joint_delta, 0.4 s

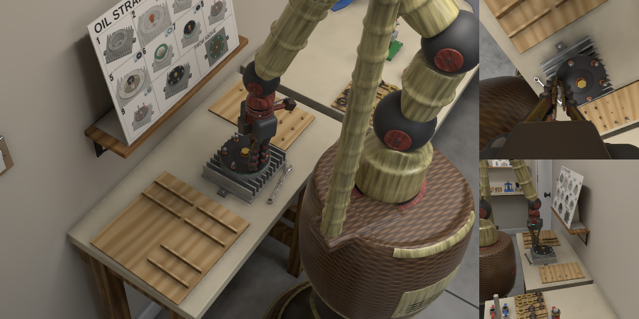R joints -39 -11 48 121 0 21 -51, 276 203 95, 0 0 -100, 100 0 0, 6. Torso joints 262. Camera -601 755 1329, 56 -32 -77, -47 -88 3

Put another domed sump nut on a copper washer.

R501502502499500497499494
